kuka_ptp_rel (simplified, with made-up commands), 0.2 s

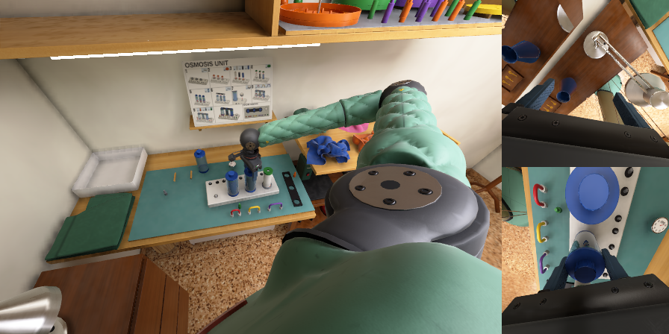R joints 62 78 -90 120 -110 69 -34, 555 -460 158, 0 0 -100, 98 -19 0, 59. L joints 26 105 -20 134 104 -85 37, 470 494 514, 0 0 -100, 0 -100 0, 110. Torso joints 915. Base. Head -43 46. Camera 117 -55 835, 50 -47 -73, -68 -73 0

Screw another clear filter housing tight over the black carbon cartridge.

R: PTP_REL {A1 0.65, A2 -0.11, A3 -0.75, A4 0.00, A5 -0.12, A6 -0.10, A7 23.73}
R: GRIP(55.5)
